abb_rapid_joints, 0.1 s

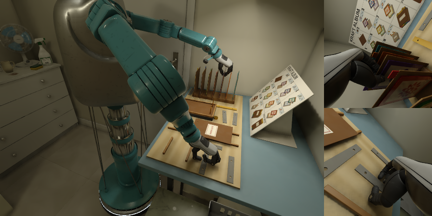R joints 51 68 -107 107 4 -59 124, 344 -409 5, 0 0 -100, 81 -59 0, 13, tips 17 27 106, 17 66 107, 6 44 74. L joints 81 6 -99 47 52 -42 18, 681 79 185, 26 33 -91, -81 59 -2, 0, tips 16 -40 124, 22 -53 125, 5 -54 124. Torso joints 428. Base. Camera 82 -811 540, 18 83 -52, 98 -21 -1
T_ROB_R: MoveAbsJ [51.1,67.6,-106.9,106.7,3.7,-58.7,123.7], vmax, fine, tool0;
T_ROB_R: g_MoveTo 12.5;
T_ROB_R: Set_thumb [17.0,27.4,106.5];
T_ROB_R: Set_index [17.3,66.3,107.4];
T_ROB_R: Set_middle [6.3,43.6,74.1];
T_ROB_L: MoveAbsJ [80.9,6.1,-98.6,46.6,51.6,-41.6,17.6], vmax, fine, tool0;
T_ROB_L: g_MoveTo 0.0;
T_ROB_L: Set_thumb [15.6,-40.3,123.6];
T_ROB_L: Set_index [22.1,-53.0,124.9];
T_ROB_L: Set_middle [4.9,-53.7,124.4];
Set_torso [427.8];
Set_base [0.0,0.0,0.0];

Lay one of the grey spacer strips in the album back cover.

T_ROB_R: g_MoveTo 12.9;
T_ROB_R: Set_index [16.9,66.4,107.4];
T_ROB_R: Set_middle [6.3,43.5,74.1];
T_ROB_L: MoveAbsJ [81.9,6.8,-98.1,48.1,52.0,-42.8,17.5], vmax, fine, tool0;
T_ROB_L: Set_thumb [20.7,-77.3,101.6];
T_ROB_L: Set_index [19.1,-28.1,110.8];
T_ROB_L: Set_middle [5.1,-40.6,117.3];
